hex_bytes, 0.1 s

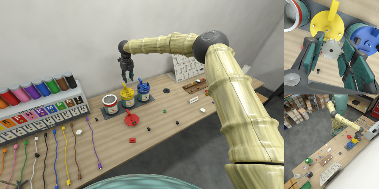R -104 541 750, 0 100 0, 86 0 51, 38. Base. Camera 817, 0 68 73, 100 0 0

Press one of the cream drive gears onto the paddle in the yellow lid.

8117BD8B48048007D6FED800800800
